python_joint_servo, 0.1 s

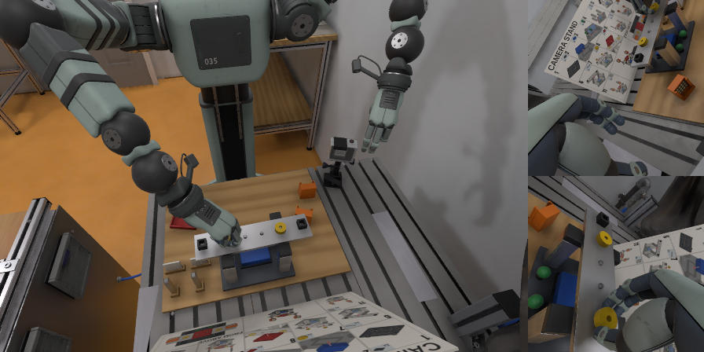R joints 117 21 38 90 11 -15 -66, 566 -68 138, -1 0 -100, 56 83 0, 17, tips 12 24 104, 20 54 105, 5 54 105, -8 34 49. L joints 171 43 -9 126 9 -11 -62, 435 293 225, 0 1 -100, -86 52 0, 44, tips 13 -11 104, 20 -68 105, 5 -68 105, -8 -34 55. Torso joints 745. Base. Camera 844 -40 635, -65 13 -75, 20 98 0
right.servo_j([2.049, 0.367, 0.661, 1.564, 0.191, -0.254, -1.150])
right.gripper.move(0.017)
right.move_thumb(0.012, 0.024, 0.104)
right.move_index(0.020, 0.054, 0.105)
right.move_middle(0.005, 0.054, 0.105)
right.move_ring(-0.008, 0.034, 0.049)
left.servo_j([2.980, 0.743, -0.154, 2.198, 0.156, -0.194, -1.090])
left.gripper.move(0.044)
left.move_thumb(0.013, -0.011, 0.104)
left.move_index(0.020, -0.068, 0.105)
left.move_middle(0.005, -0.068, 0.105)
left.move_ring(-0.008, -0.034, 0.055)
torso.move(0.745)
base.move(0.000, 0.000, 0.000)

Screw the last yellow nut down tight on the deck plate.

right.servo_j([2.071, 0.319, 0.744, 1.702, 0.468, 0.114, -0.647])
right.gripper.move(0.003)
right.move_thumb(0.015, 0.029, 0.103)
right.move_index(0.019, 0.050, 0.104)
right.move_middle(0.005, 0.052, 0.104)
right.move_ring(-0.008, 0.035, 0.048)
left.servo_j([2.976, 0.744, -0.153, 2.197, 0.156, -0.192, -1.090])
left.gripper.move(0.045)
